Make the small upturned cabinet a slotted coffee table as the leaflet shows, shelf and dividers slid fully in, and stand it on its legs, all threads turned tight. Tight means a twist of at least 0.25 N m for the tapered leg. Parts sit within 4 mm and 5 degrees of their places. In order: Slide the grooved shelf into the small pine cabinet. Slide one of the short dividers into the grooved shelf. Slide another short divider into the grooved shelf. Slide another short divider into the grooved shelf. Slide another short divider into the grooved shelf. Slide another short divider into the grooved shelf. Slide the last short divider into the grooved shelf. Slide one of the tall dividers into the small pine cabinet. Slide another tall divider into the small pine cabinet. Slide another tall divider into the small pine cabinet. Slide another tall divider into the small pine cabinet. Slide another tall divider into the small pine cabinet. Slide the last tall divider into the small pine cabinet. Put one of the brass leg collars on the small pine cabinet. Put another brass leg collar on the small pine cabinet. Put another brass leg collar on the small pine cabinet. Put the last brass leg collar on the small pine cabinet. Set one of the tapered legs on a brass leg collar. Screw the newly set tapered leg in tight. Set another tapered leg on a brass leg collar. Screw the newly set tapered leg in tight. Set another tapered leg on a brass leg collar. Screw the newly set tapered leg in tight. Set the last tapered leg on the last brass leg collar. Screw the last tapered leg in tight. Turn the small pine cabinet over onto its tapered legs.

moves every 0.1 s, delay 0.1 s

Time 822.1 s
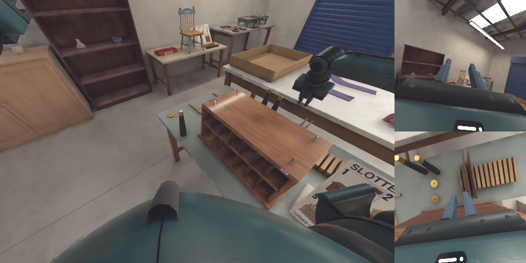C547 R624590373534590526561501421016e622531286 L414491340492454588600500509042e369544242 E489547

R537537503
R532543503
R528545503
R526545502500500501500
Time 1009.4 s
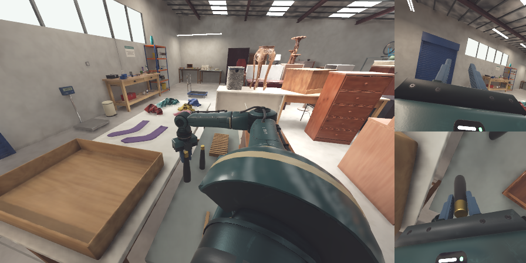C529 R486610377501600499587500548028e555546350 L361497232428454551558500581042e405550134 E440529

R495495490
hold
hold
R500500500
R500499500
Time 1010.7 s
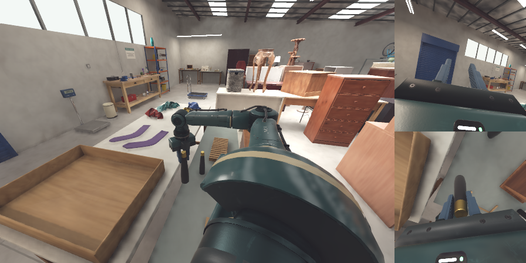C529 R485607374501600499587500548028e555545350 L361495232428454551558500581042e405550135 E440529

R500479500e500480500 L500480500e500479500
R500481500e500480500 L500482500e500481500
R500486500e499481500 L500487500e501483498
Re499488500 L500494500
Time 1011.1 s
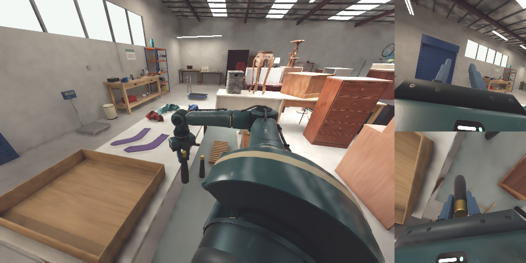C529 R485608374501600499587500548028e555545350 L361496232428454551558500581042e405550135 E440529

hold
hold
hold
hold
B499500499
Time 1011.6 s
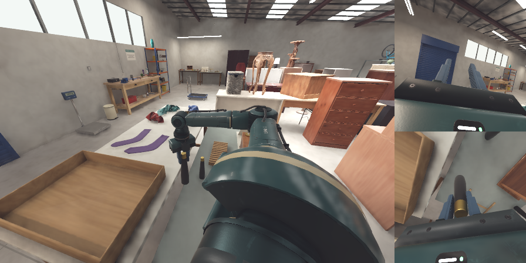C529 R485609374501600499587500548028e555545350 L361497232428454551558500581042e405550134 E440529

B492503489
R500499500 B480507475
B473509467
B476508471
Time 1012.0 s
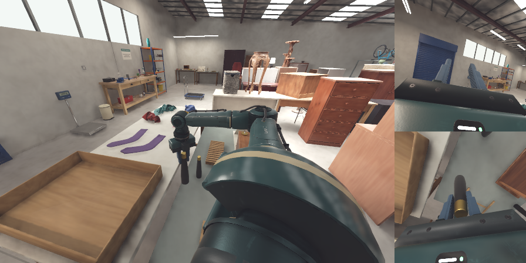C529 R485609374501600499587500548028e558545348 L361497232428454552558500581042e406550134 E440529

B487503485
B489497486
B479492473
B463489455
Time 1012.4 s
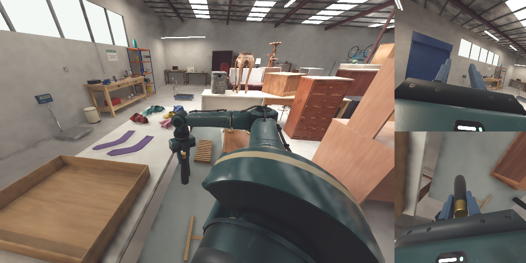C529 R486609374501600499587499549028e560545349 L361498232427454551558499581042e407550135 E440529

B451487443
B447486439
B450487441
B459489451
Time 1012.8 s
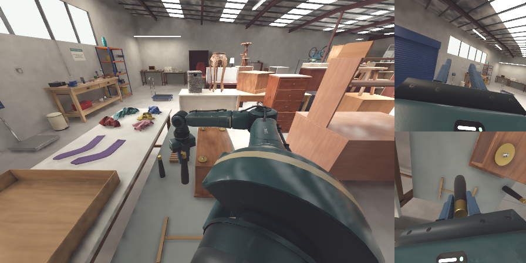C529 R485609374500600499588500548028e560545349 L361496232428454551558500581042e405550136 E440529

B472493466
B488497485
hold
hold
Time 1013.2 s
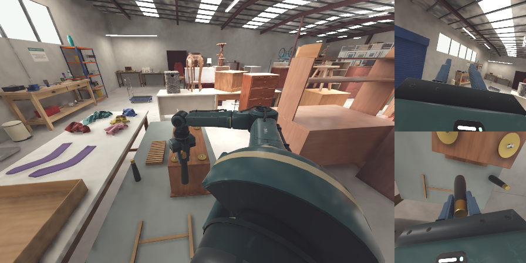C529 R485609374500600499587501548028e554545350 L361496232428454551558500582042e404550134 E440529

hold
hold
hold
hold
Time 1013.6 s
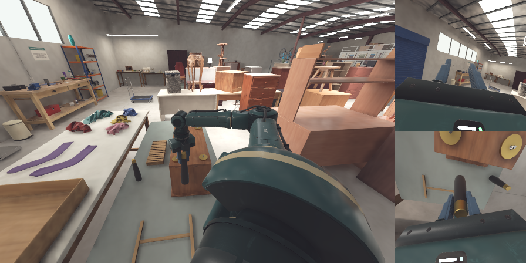C529 R485609374501600499587500548028e555545350 L361497232428454551558500581042e405550134 E440529

hold
hold
R499492506
R498483513500499500500
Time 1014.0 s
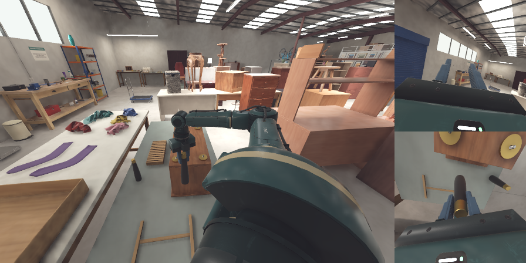C529 R485608374501600499587500548028e554545350 L361497232428454551558500581042e405550134 E440529

R497475519500498500500
R496469524500497500500
R496465528501497500500
R496465531501497500500
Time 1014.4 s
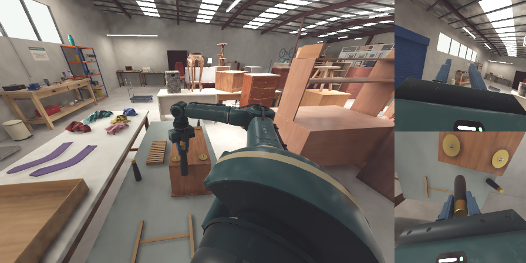C529 R484597383501600499586500551028e550544352 L361497232428454551558500581042e405550134 E440529

R494471535501497501500
R493479539501497501500
R494488540501498500500
R495495537501498500500
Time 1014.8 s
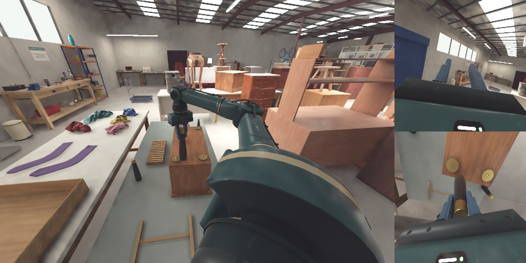C529 R481586399500600499583501555028e538542355 L361497232428454551558500581042e405550134 E440529

R495499529501498500500
R497500520
R498500511
R499500504
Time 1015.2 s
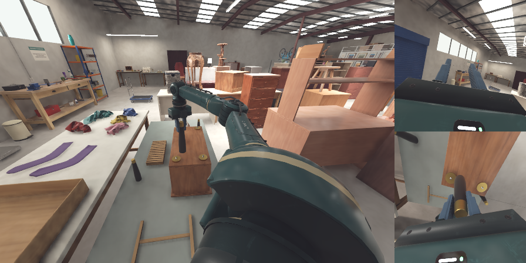C529 R480585410500600500582500557028e530541356 L361497232428454551558500581042e405550134 E440529

hold
hold
R493503496
R485506491499500499500e492498500
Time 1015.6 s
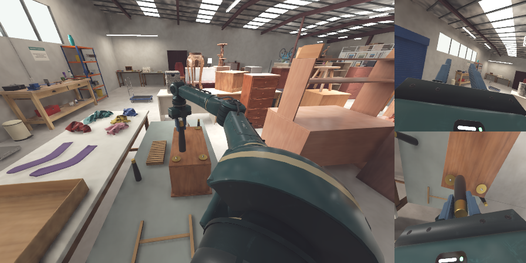C529 R480585411500600500582500557028e529541356 L361497232428454551558500581042e405550134 E440529

R479507488
R479506489500500498500
R485508492
R492509495
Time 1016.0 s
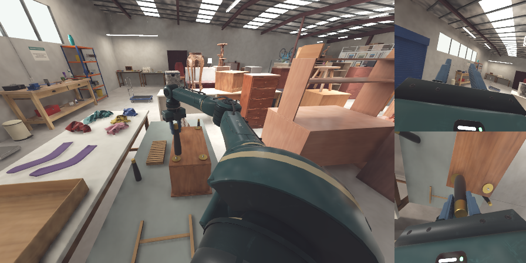C529 R471588406502600500582498557028e524541356 L361497232428454551558500581042e405550134 E440529

R496506498
hold
hold
hold
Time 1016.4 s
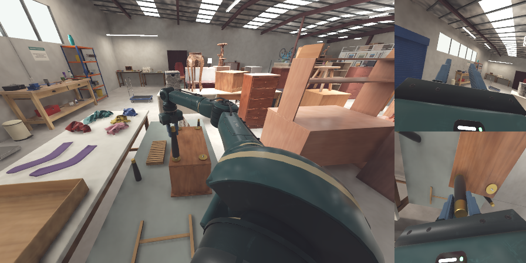C529 R469591405502600500582498557028e524541356 L361497232428454551558500581042e405550134 E440529

hold
R501500499
R501501497
R501502496
R500503497
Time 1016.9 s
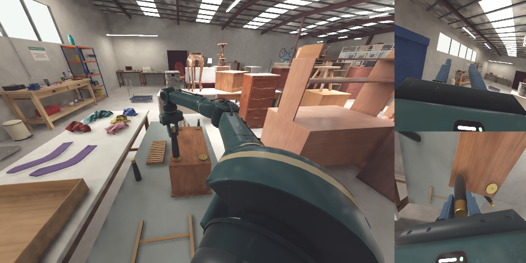C529 R470591404502600500582498557028e525542356 L361497232428454551558500581042e405550134 E440529

R500505499
R500505499
R500505500
R500504500
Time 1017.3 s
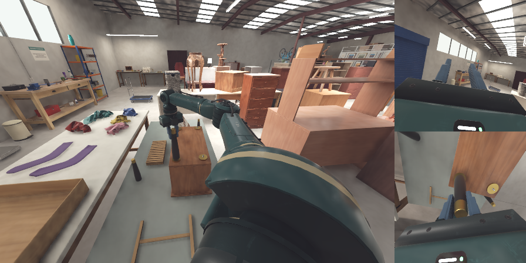C529 R470594404502600500582498557028e526543356 L361497232428454551558500581042e405550134 E440529

R500504500
R499505499
R499499500
R499499499
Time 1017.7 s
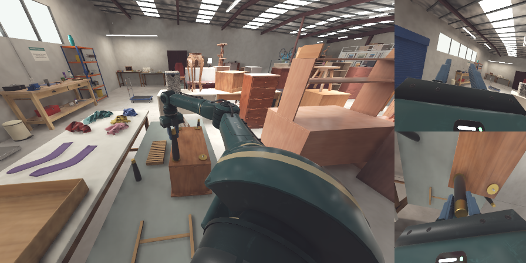C529 R470594404502600500582498557028e525543356 L361497232428454551558500581042e405550135 E440529

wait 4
R498497499
R498496499
hold
hold
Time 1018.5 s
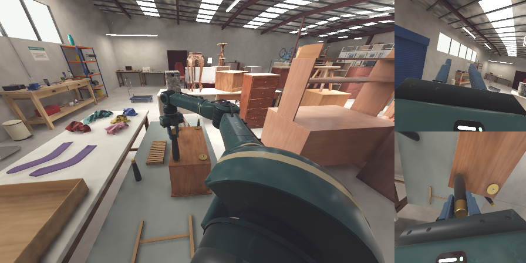C529 R470594404503600499582498557028e526543356 L361496232428454551558500581042e405550134 E440529

R500499499
hold
hold
hold
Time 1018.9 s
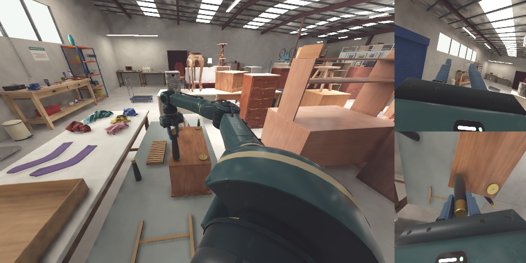C529 R470594404502600500582498557028e526543356 L361496232428454551558500581042e405550134 E440529

hold
hold
R500500500500500500510
hold
hold
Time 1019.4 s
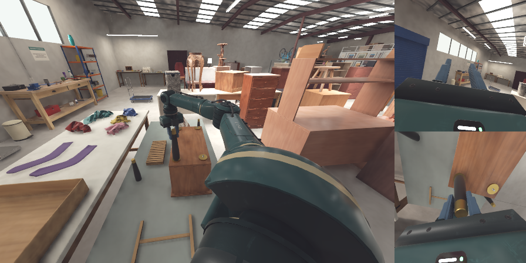C529 R470594404502600500582498557037e526543356 L361497232428454551558500581042e405550134 E440529

hold
R500498500
R500494499500500501500
R500492498501500502500
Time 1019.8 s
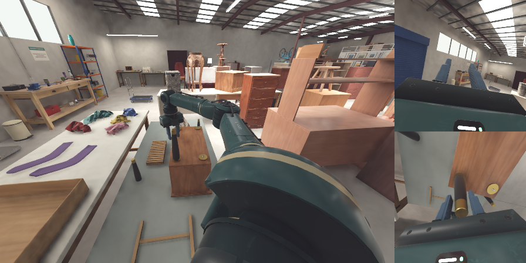C529 R470593404502600500582499557038e526542356 L361497232428454551558500581042e405550134 E440529

R500493498501500502500
R500495499
hold
hold
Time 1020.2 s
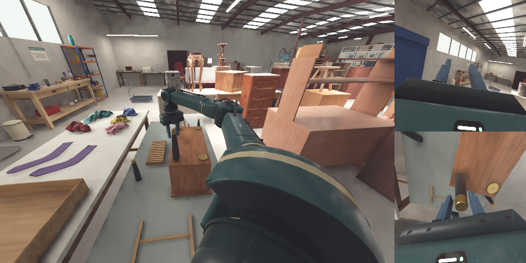C529 R470590403500600501582500557038e528542356 L361497232428454551558500581042e405550134 E440529

hold
hold
R500500500500500500462
hold
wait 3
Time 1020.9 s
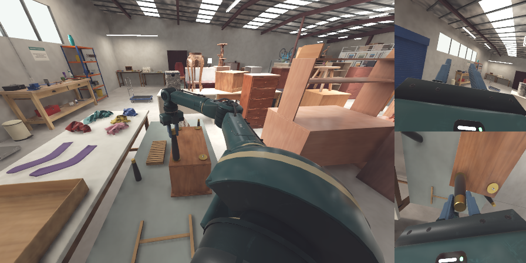C529 R470590403500600501582500557027e528542356 L361497232428454551558500581042e405550134 E440529

hold
R500500500500503500500
R500500500500520500500
R500501500501538500500
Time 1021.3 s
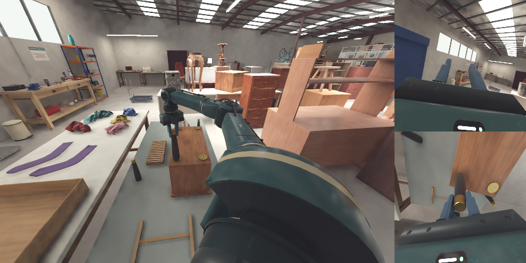C529 R470590403500600500589500546026e528542356 L361497232428454551558500581042e405550134 E440529

R500501500501547500500
R499500500500548501500
R499500499500548501500e500498500
R499500499500548501500
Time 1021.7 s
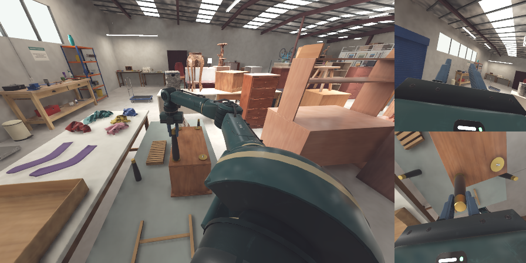C529 R470591404501600501597500477026e528542356 L361497232428454551558500581042e405550134 E440529

R499500499500549501500
R499500499501549501500
R499500499501548501500
R499500499501548501500
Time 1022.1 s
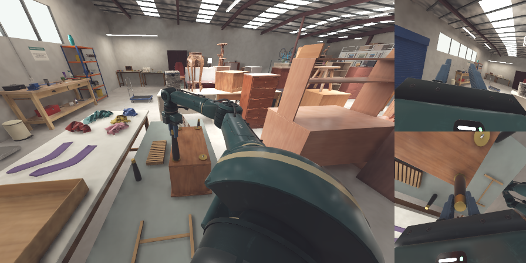C529 R470591404500600500557500418026e527543356 L361497232428454551558500581042e405550134 E440529

R499500499501548501500e501498500
R499500499501548500500
R499500499501548500500
R499500499501545500500
